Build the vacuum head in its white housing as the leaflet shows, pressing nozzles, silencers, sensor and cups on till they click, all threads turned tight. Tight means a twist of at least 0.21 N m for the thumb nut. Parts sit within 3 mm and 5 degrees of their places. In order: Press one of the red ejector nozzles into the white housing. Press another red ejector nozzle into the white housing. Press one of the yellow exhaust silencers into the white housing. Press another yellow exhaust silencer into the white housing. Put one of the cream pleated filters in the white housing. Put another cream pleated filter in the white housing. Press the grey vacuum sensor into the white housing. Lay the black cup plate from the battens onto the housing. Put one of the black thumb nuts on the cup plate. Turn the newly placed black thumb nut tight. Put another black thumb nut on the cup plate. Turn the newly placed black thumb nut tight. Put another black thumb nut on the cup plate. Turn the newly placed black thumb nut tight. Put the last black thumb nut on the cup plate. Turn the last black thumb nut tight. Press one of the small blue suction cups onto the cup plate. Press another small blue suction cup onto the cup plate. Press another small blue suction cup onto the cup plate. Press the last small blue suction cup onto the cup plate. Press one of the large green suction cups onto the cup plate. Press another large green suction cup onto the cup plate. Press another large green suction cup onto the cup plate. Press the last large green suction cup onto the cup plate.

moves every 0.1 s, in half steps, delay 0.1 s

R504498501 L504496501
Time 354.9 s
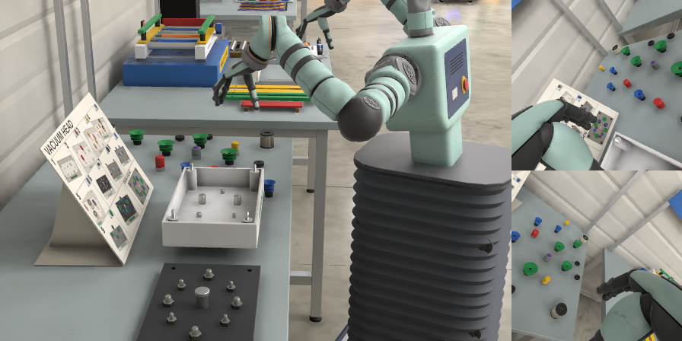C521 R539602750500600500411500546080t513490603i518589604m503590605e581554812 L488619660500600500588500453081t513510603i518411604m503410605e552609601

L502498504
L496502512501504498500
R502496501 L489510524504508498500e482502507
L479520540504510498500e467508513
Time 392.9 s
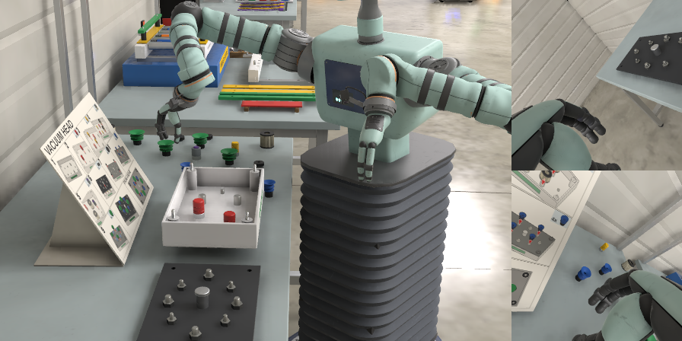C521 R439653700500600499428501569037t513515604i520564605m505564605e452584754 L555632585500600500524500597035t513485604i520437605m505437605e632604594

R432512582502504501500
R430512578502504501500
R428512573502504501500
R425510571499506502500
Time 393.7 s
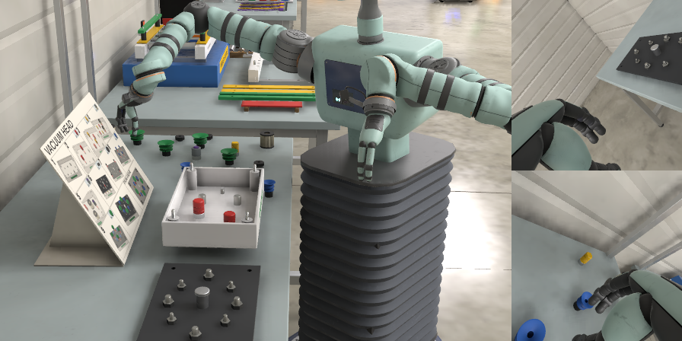C521 R405659732501600500432501574037t513515604i520564605m505564605e457588775 L554632585500600500524500597035t513485604i520437605m505437605e632604594

R416510559500504503500
R415510558500504503500
R415508558499504502500
R414508555499504502500
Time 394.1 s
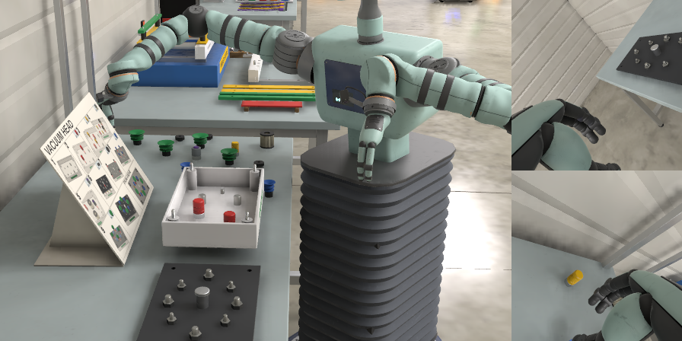C521 R386662745501600500435501576037t513515604i520564605m505564605e455591773 L554632585500600500524500597035t513485604i520437605m505437605e632604594

R419508549500504503500
R431508540500504503500
R451504528
R471500515
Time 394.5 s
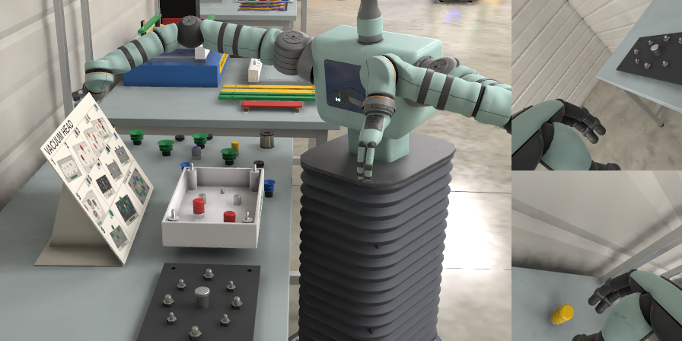C521 R371664755502600500437501578037t513515604i520564605m505564605e451598765 L554632585500600500524500597035t513485604i520437605m505437605e632604594

R488498506
R499498502500500503500
R503496500
hold
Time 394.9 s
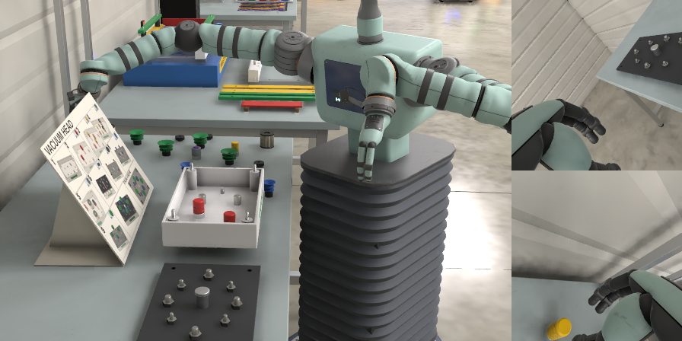C521 R369664756500600500437500578037t513515604i520564605m505564605e451599764 L554632585500600500524500597035t513485604i520437605m505437605e632604594

hold
hold
R504496498
R505496496
R505494496
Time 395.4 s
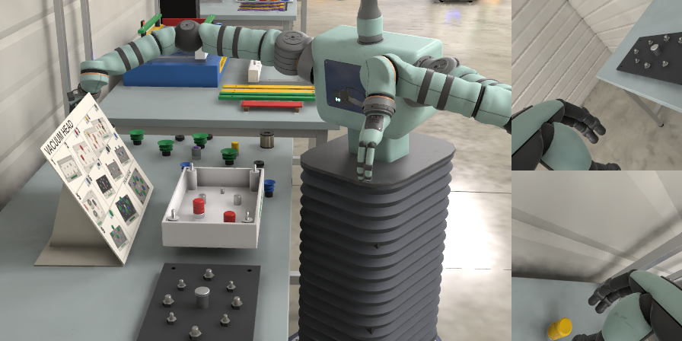C521 R369664755500600500437500578037t513515604i520564605m505564605e451599764 L554632585500600500524500597035t513485604i520437605m505437605e632604594

hold
R504496501
hold
R503500500
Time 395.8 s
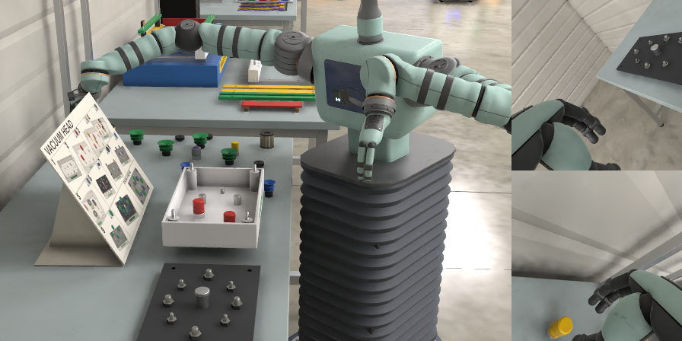C521 R369664755500600500437500578037t513515604i520564605m505564605e451599764 L554632585500600500524500597035t513485604i520437605m505437605e632604594

R501508498
R500522500t500504500i500496500m500497500
R497544498t500509500i500491500m500491500
R495556496t500505500i500498500m500498500
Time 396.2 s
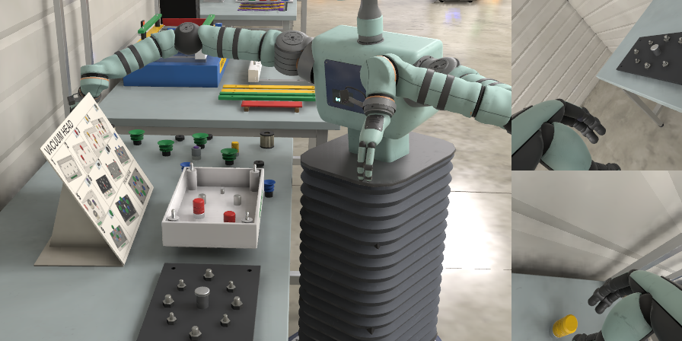C521 R368670754500600500437500578030t513518604i520560606m505561605e450603762 L554632585500600500524500597035t513485604i520437605m505437605e632604594

R498546499t501518495i499491498m500492497
R501528498t500502500i500495500m500496500
R503510500t500501501
Rt500504499i500498499m500499500
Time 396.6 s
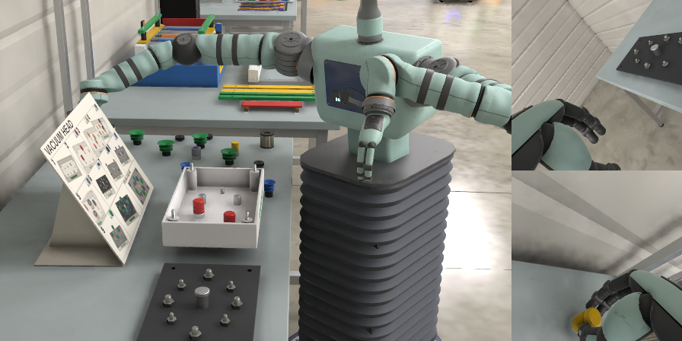C521 R368678754500600500437500578018t513524604i520555606m505555605e449608759 L554632585500600500524500597035t513485604i520437605m505437605e632604594

Rt502522491i499492496m500492496
Rt505535482i498485494m499486493
Rt505533482i498483494m499484492
Rt505533482i497481493m499482492
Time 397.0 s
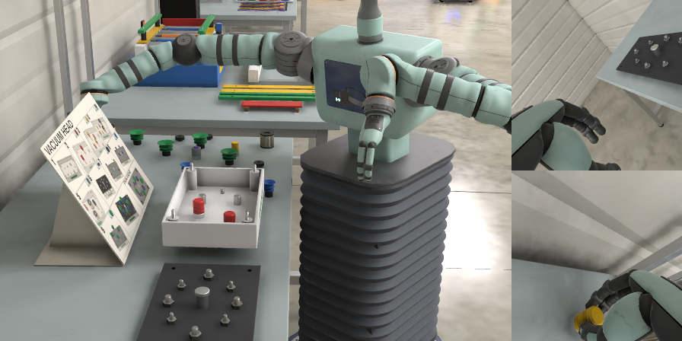C521 R368678754500600500437500578013t513529603i521555605m505555604e449608759 L554632585500600500524500597035t513485604i520437605m505437605e632604594

R504494501i496480492m499481491
R503484502t504531483i496482493m499482492
R503468500t503528486i498483494m501485493
R506444495500496500500t502525488i500485495m504489495
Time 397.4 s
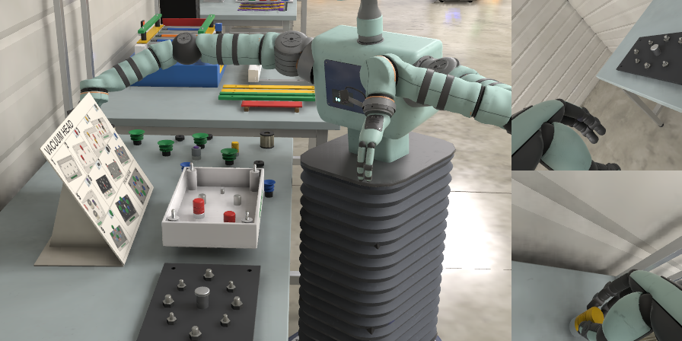C521 R368675754500600500437500578012t515529603i518555605m502553604e450606760 L554632585500600500524500597035t513485604i520437605m505437605e632604594

R513422490499492502500t500523490i500486496m503490496
R528414476500490500500t500520492i499488496m501491496
R544416463500488500500t499517494i499490497m500492496
R556430447498486499500t499514495i499492498m500493497
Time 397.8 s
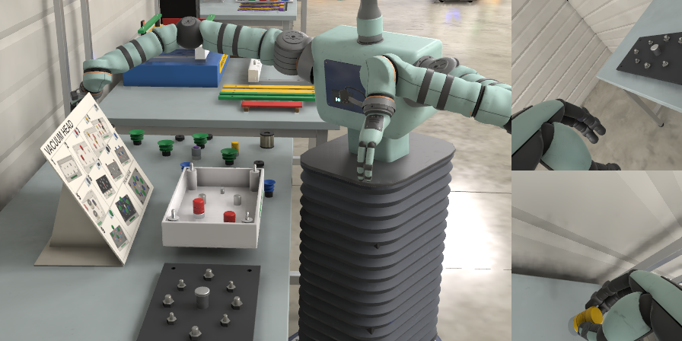C521 R373658749499600500431499573014t513528603i520554605m505554605e453594768 L554632585500600500524500597035t513485604i520437605m505437605e632604594

R566446437500486497500t499512496i499494498m500494498
R571462431501486498500t500511496m500494498
R572472429500486500500t501514495i499493498e508474503
R575480426498486499500t502517494i499492498m500491497e504478495
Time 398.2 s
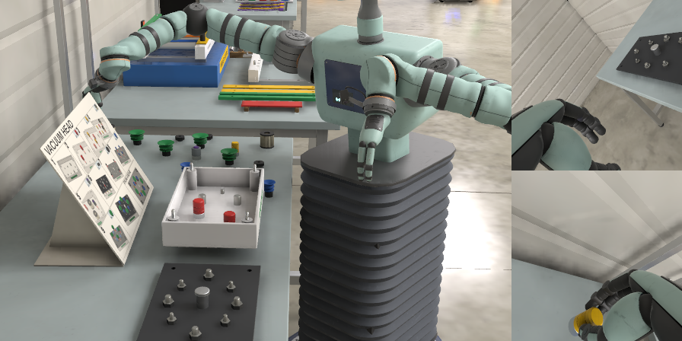C521 R387650735499600500424499565015t512527603i520554605m505555605e456587773 L554632585500600500524500597035t513485604i520437605m505437605e632604594

R576488425500486497500t503521492i498490497m500489496e499490489
R575494426500486497500t503523490i498489496m500488494
R576496425500486497500t503523491i498487496m499487495
R574496423500486497500t503521491i498488496m499488495
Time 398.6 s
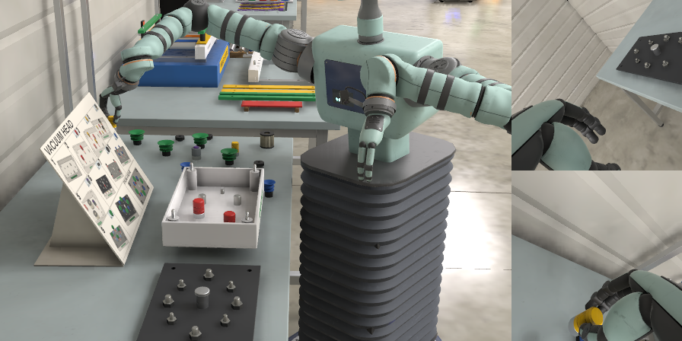C521 R404648718499600500417500556014t512528603i520554605m505555605e456585771 L554632585500600500524500597035t513485604i520437605m505437605e632604594

R573496422500486500500
R571498421500486500500t502519493i499490497m500490496
R568498418500486497500t502517494i499491497m500491496
R565498416500486497500t502516495i499492498
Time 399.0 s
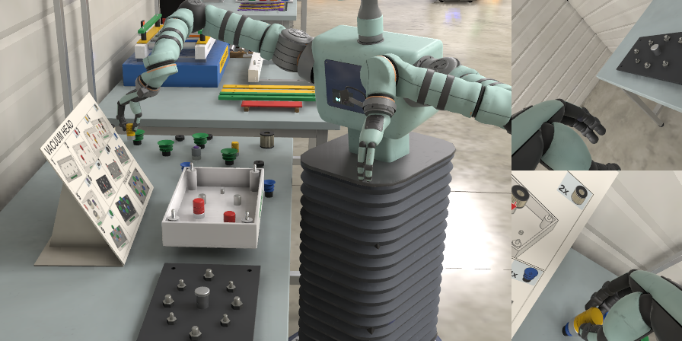C521 R419648701500600500412500547014t513527604i520554605m505555605e453584761 L554632585500600500524500597035t513485604i520437605m505437605e632604594

R563498418498486499500t502514495i498493498m500492497
R561496418498486499500t501513496m500493497
R557496416500486500500t501511497i499494499m501494498
R556496411500486500500
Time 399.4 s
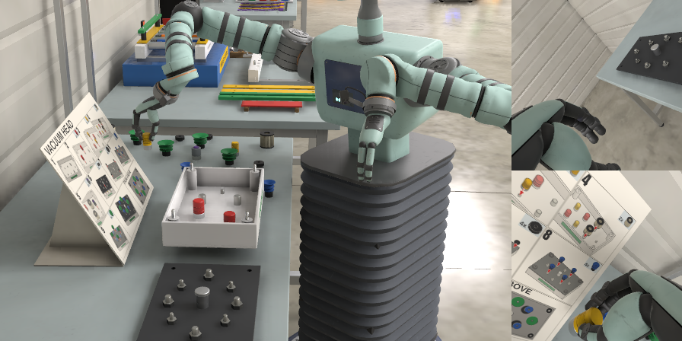C521 R432648682500600500407500537015t513527604i520554605m505554605e452583745 L554632585500600500524500597035t513485604i520437605m505437605e632604594

R553498412498486499500t501512496i499494498
R551498411498486499500t501511497i499495498m500495498
R548496411500486500500t501508498i499497499m500496499
R547496410500486500500t501507498
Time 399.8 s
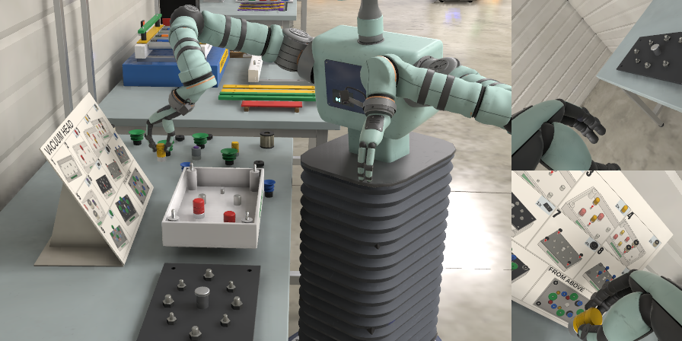C521 R443648662500600501404500527015t513526604i520554605m506555605e454584726 L555632585500600500524500597035t513485604i520437605m505437605e632604594

R545496409497486500500t501510497i499496499
R544496407497486500500
R541498408497486500500t501509497
R539498406497484500500m499495498
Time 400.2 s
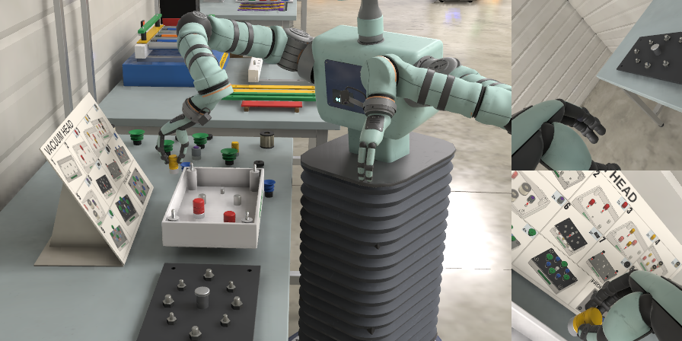C521 R453649641500600501402500517015t513526604i520554605m506555605e462585708 L555632585500600500524500597035t513485604i520437605m505437605e632604594

R539496406497484500500t501510497
R538496408499486502500t501511496i499494498m500494497
R540496409499486502500t502514496i499493498m500493497
R537498412497486500500t502515495m500492497
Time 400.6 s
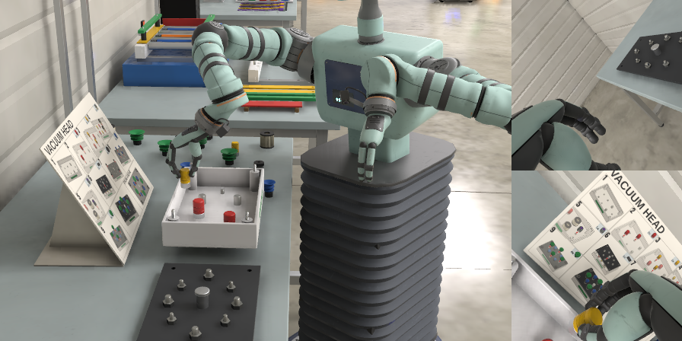C521 R462649619500600501400500507015t513527604i520554605m505554605e474589691 L555632585500600500524500597035t513485604i520437605m505437605e632604594

R531502423497488500500t502518494i499491498m500491497
R519506452497492500500i499491497
R509510479497494500500t501517494
R502512494t501514495i498493498m499492497
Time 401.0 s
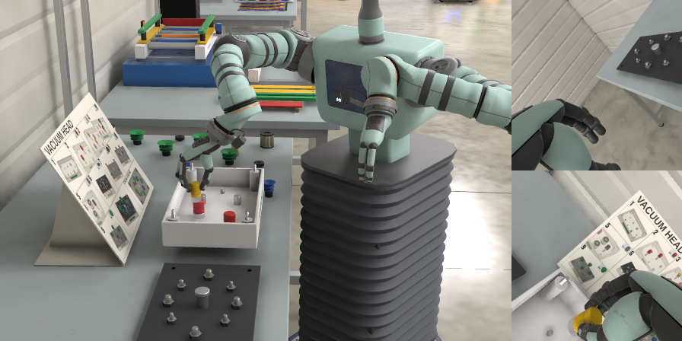C521 R467650607501600501400501500014t513527604i520554605m506554605e484594682 L555632585500600500524500597035t513485604i520437605m505437605e632604594

R500512500497498500500t501512496i499494498m499494497
R499516502499496502500t501511497i499495499
R499518504499496502500t501510497m500494498
R499512504t501512496i499494498
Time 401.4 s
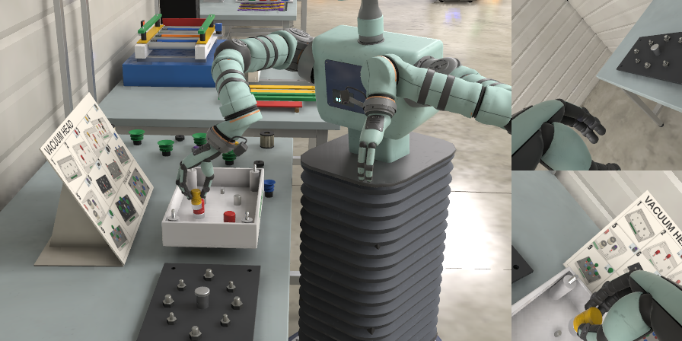C521 R467655607500600500400500497015t513527604i520554606m505554605e484597682 L555632585500600500524500597035t513485604i520437605m505437605e632604594

Rm500494498
Rt501511496
hold
Rt501513496m500493497
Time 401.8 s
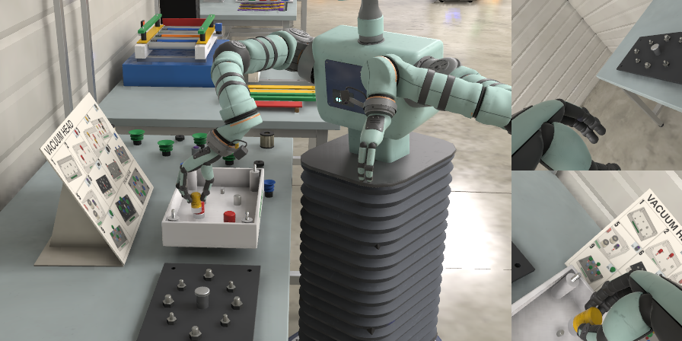C521 R467655607500600500400500497015t513527604i520554605m505554605e484597682 L555632585500600500524500597035t513485604i520437605m505437605e632604594

Rt501516495i498492498m500492497
R498496506t502519493i498491497m500491496
R497496508
Rt501517494
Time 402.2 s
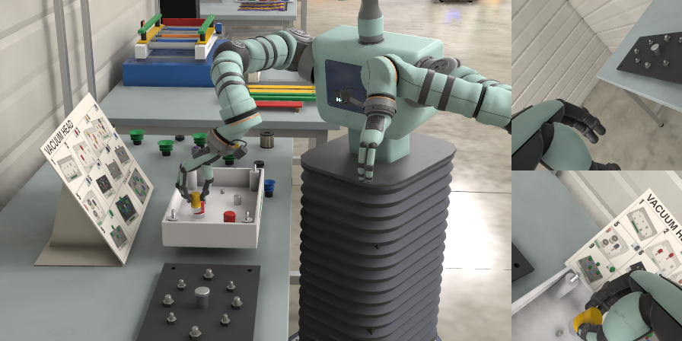C521 R467655607500600500400500497014t514527604i520554605m505554605e484597682 L555632585500600500524500597035t513485604i520437605m505437605e632604594

Rt501516494i499492498m500492497
hold
hold
R502504504t501515495
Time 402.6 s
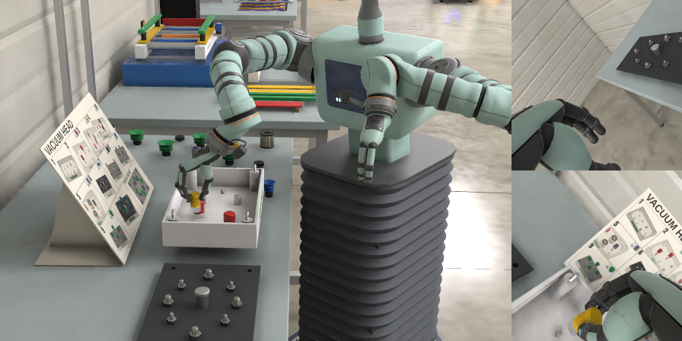C521 R467655607500600500400500497014t514527604i520554605m506554605e484597682 L555632585500600500524500597035t513485604i520437605m505437605e632604594

R502512504t501513496i499493498m500493497
R500524503t501512496e505530494
R502530501i499494498m500494497
R503526502t500511497m499494498
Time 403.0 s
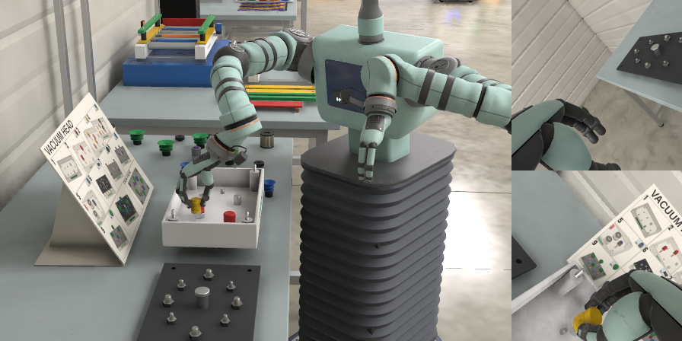C521 R467660607500600500400500497015t514527604i520554605m506555605e484601682 L555632585500600500524500597035t513485604i520437605m505437605e632604594

R502518504
R499510504t501514495m499493497
R499508504t501515495i499494498m500493497
R500506503
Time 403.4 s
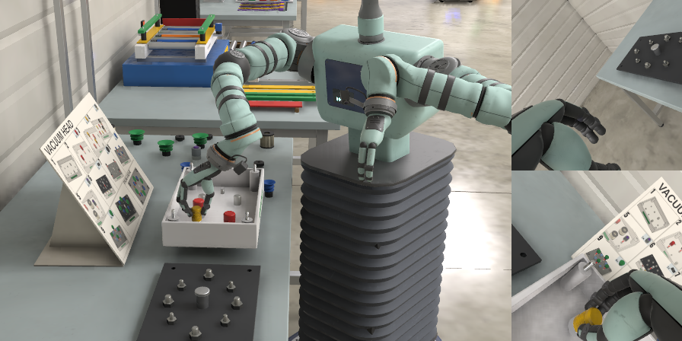C521 R467664607500600500400500497014t513527604i520554605m505554605e484603681 L555632585500600500524500597035t513485604i520437605m505437605e632604594

R500506503t501515495i499493498
Rt501516494i498492498m500492497
Rt502517494
hold
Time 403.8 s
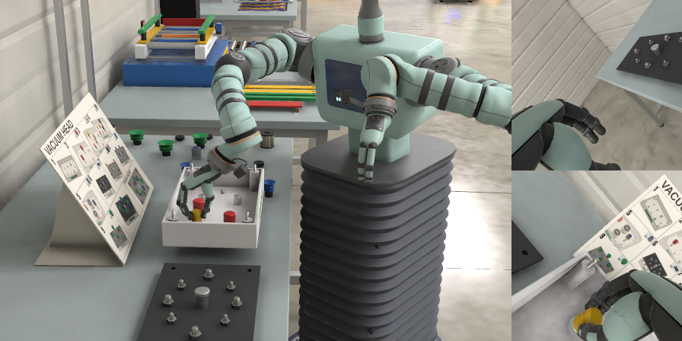C521 R467666607500600500400500497014t513527604i520554605m505555605e484604681 L555632585500600500524500597035t513485604i520437605m505437605e632604594

Rt501516494
Rt501518493i499491497m500491496
Rt502523490i499488496m499489495
Rm499488495
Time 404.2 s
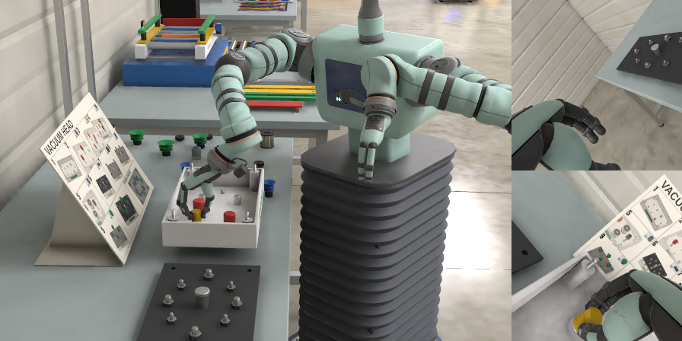C521 R467665607500600500400500497014t513527604i520554605m505555605e484604681 L555632585500600500524500597035t513485604i520437605m505437605e632604594

R501502506t502523490
R501506506
R500510503
R500514503
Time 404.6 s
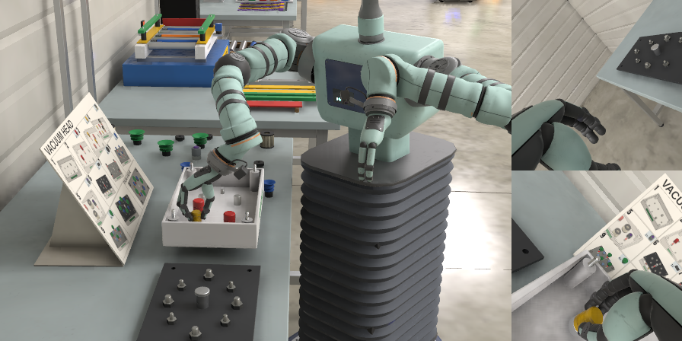C521 R467666607500600500400500497013t514528604i520554605m505554605e485605681 L555632585500600500524500597035t513485604i520437605m505437605e632604594

R500518503
R500522503
hold
hold
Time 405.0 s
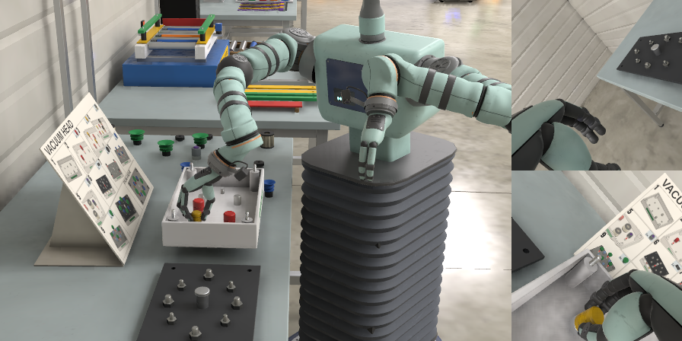C521 R467667607499600499400499497013t514528603i520553605m505554604e485606681 L555632585500600500524500597035t513485604i520437605m505437605e632604594

R499514504
R499508504
R499498504
R501492506
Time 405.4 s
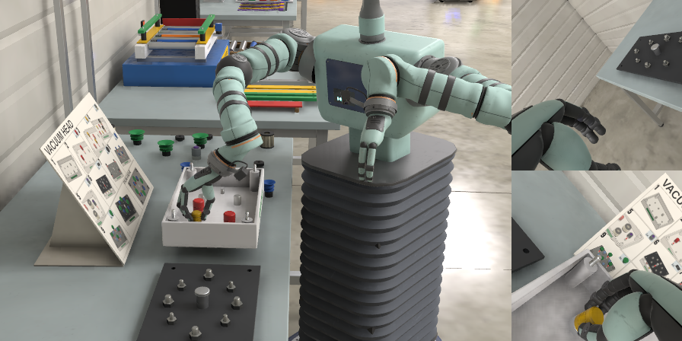C521 R467667607500600500400500497013t514527604i520553605m505554604e485605681 L555633585500600500524500597035t513485604i520437605m505437605e632604594

R501492506
hold
hold
Rt501512496i499494498m500494498
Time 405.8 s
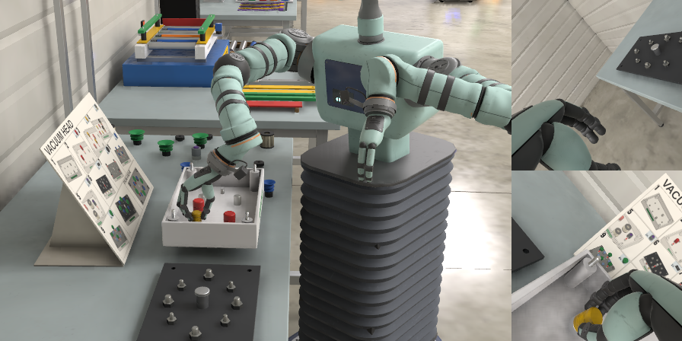C521 R467666607500600500400500497014t514527604i520554605m505554605e484604681 L555632585500600500524500597035t513485604i520437605m505437605e632604594

Rt499500500i500499500m500499500
Rt500499500i500501500m500501500
Rt500499500i500502500m500502500
Rt500499500i500502500m500502500
Rt500498500i500502500m500503500
R500496503t499493500i499505500m500505500
hold
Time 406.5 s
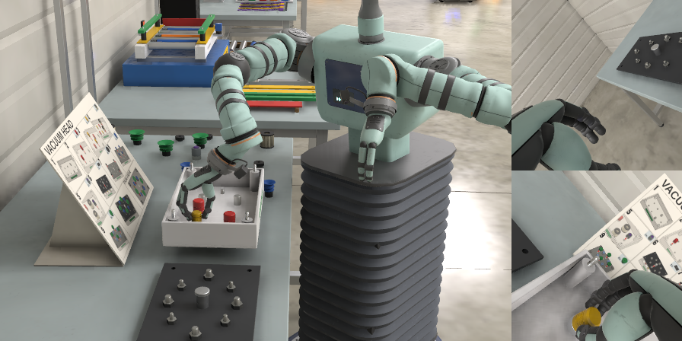C521 R467666607500600500400500497021t514524604i521557605m505558605e484604681 L555632585500600500524500597035t513485604i520437605m505437605e632604594

hold
Ri500501500m501501500
hold
hold
R499486504
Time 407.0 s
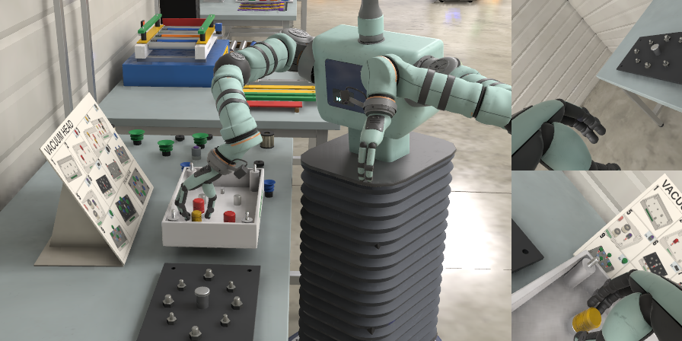C521 R467666607500600500400500497030t513518604i520561605m506561605e484604681 L555632585500600500524500597035t513485604i520437605m505437605e632604594

R499472504
R500462507
R497456513500502500500
R491456531500506500500
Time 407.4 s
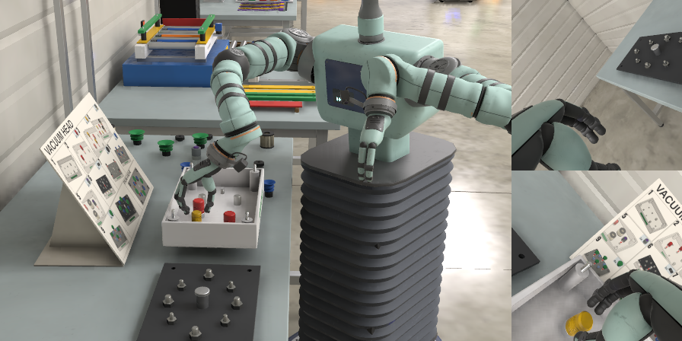C521 R467660607500600500400500498030t513518604i520561605m506561605e483599682 L555632585500600500524500597035t513485604i520437605m505437605e632604594

R482456549501508498500
R471462574501512498500
R465468592500516500500e438468564
R463472598501516498500
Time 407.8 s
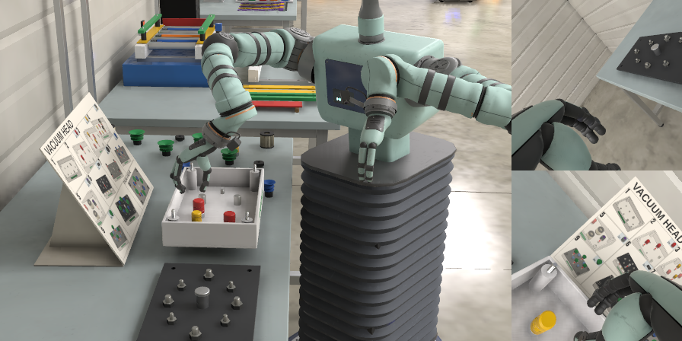C521 R462652619500600499400500505030t513518604i520561605m506561605e471590694 L555632585500600500524500597035t513485604i520437605m505437605e632604594

R463474600501516498500
R463474600503516500500
R463474598503516500500
R463474598503518500500
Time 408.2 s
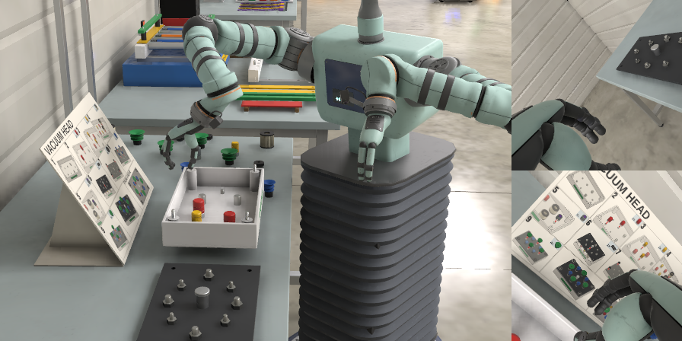C521 R454646641500600499401500516030t513518604i520561605m506561605e461583711 L555632585500600500524500597035t513485604i520437605m505437605e633604594

R462474599503518500500
R463474600501516498500e474486583
R464474599501516498500
R462474599503516500500
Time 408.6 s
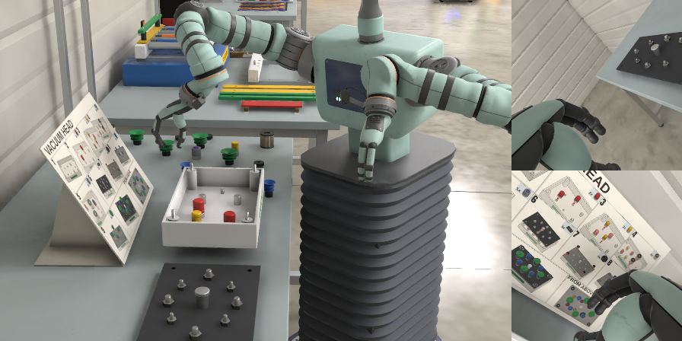C521 R446641661500600499404500528030t513518604i520561605m506561605e455578730 L555632585500600500524500597035t513485604i520437605m505437605e633604594

R462476599503516500500
R463476598501516498500
R464476596501516498500
R467476588503516500500
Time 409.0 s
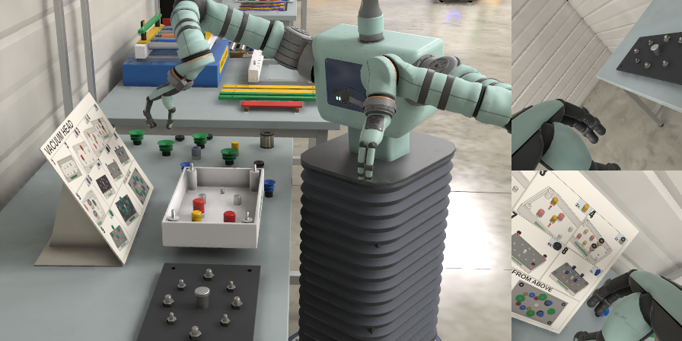C521 R437636682500600499408501539030t513518604i520561605m506561605e454576749 L555632585500600500524500597035t513485604i520437605m505437605e632604594

R472478579502514501500
R480484558502510501500
R489490534
R495494516
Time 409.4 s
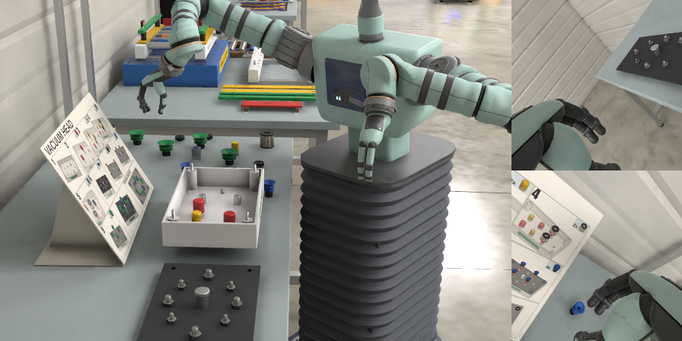C521 R432632697500600499412500547030t513518604i520561605m506561605e456575761 L555632585500600500524500597035t513485604i520437605m505437605e632604594

R499496504500502500500
hold
hold
hold
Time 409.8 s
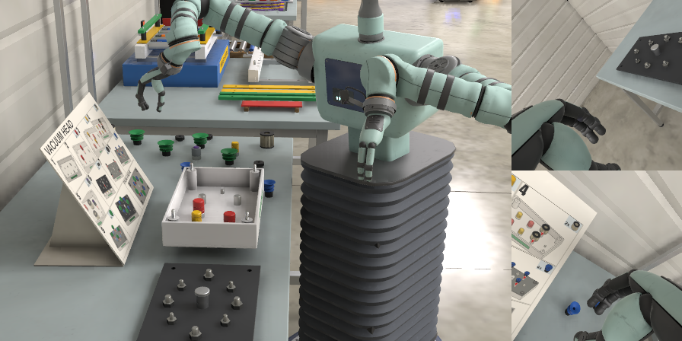C521 R431632698500600500412500548030t513518604i520561605m506561605e456575761 L554632585500600500524500597035t513485604i520437605m505437605e632604594

hold
hold
R503498500
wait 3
B497499497
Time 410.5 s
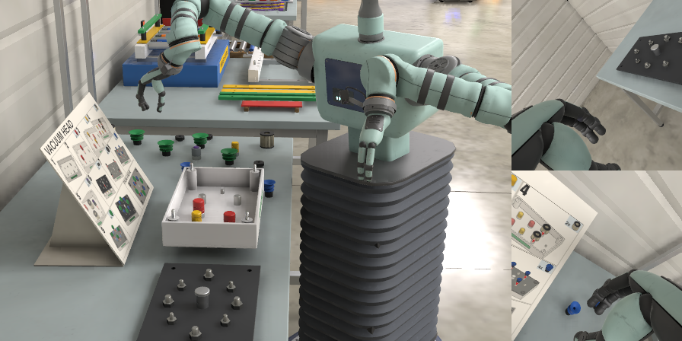C521 R431632698500600500412500548030t513518604i520561605m506561605e456575761 L554632585500600500524500597035t513485604i520437605m505437605e632604594

B489495487
R504496505500500500500 B478489474
B466484462
B456480451
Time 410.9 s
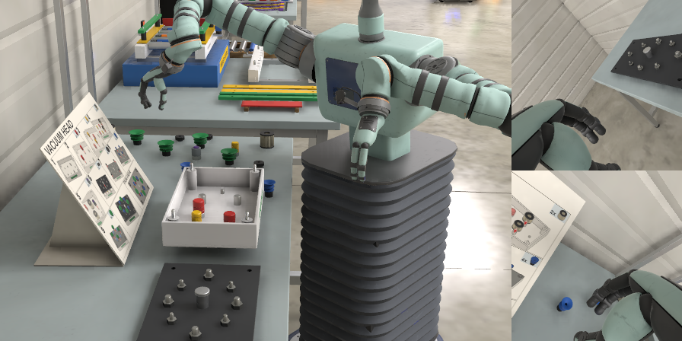C521 R433632712500600501415500553030t513518604i520561605m506561605e463575780 L549633592500600501529499596035t513485604i520437605m505437605e626603600

B449478442
B445476437
B443475435
B444476437
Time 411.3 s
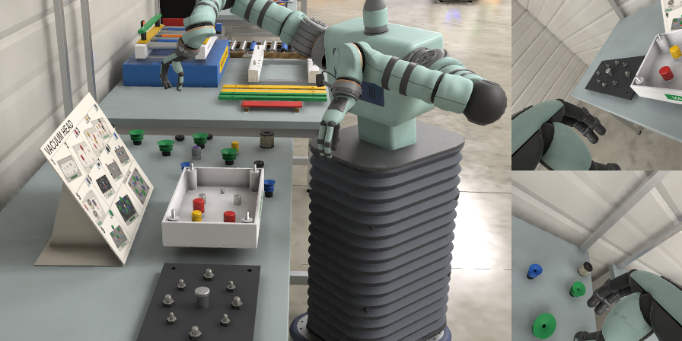C521 R443632764500600500426500567030t513518604i520561605m506561605e485575824 L536632625500600500546500589035t513485604i520437605m505437605e612604618

B448478442
R502496497 L502500497500500500500 B456480449
B465484459
B475489472
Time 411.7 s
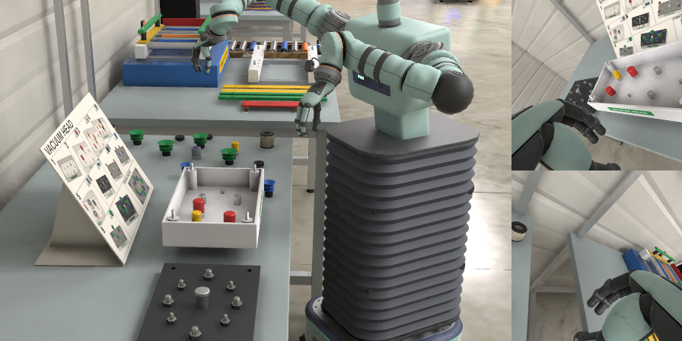C521 R460632809500600499438501578030t513518604i520561605m506561605e509575858 L529632656500600500560500580035t513485604i520437605m505437605e603604635

B487494486
hold
hold
hold
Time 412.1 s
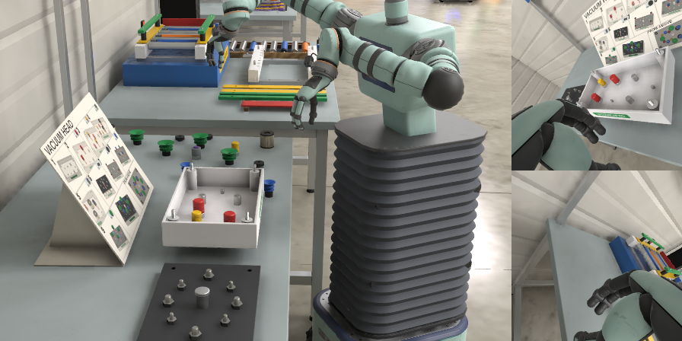C521 R465632817500600500441500581030t513518604i520561605m506561605e514575863 L528632663500600500563500578035t513485604i520437605m505437605e602604637

L505494504
hold
hold
hold
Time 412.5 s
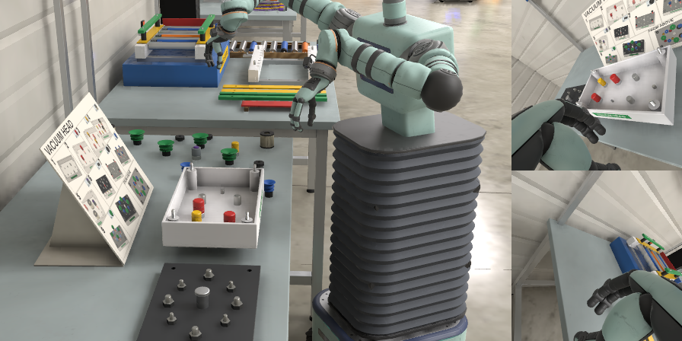C521 R465632817500600500441500581030t513518604i520561605m506561605e514575863 L528632663500600500563500578035t513485604i520437605m505437605e602604637

hold
L495502509t500501500i500499500m500499500
L490504525
L481510548
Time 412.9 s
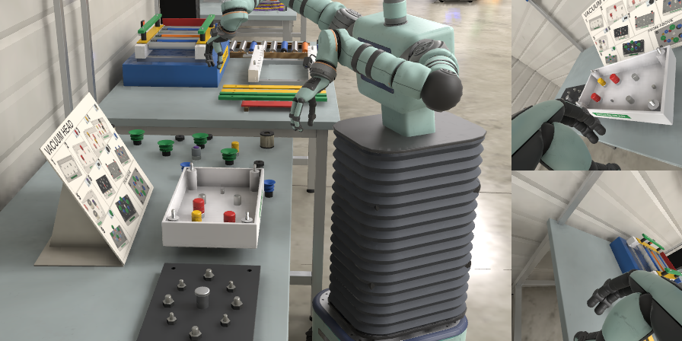C521 R465632817500600500441500581030t513518604i520561605m506561605e514575863 L527633664500600500563500578036t512485604i520436605m505437605e599604638

L472520566500502500500
L463524580
L457526588499502502500e405516538
L458528591500504500500e409508543
